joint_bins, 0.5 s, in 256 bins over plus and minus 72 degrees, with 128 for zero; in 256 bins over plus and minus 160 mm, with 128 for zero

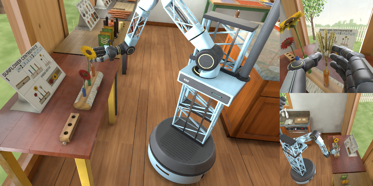R joints 82 46 6 116 -63 -72 109, 445 -650 209, 94 -32 -10, -33 -94 -7, 24, tips 0 -25 176, 30 23 178, 0 22 178, -30 24 178. Torso joints 503. Base. Camera 1142 337 881, -61 -48 -63, -66 75 7

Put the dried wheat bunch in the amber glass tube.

128 128 128 128 128 128 128 13 128 131 128 128 123 128 128 123 128 128 121 128 128 128 128 128
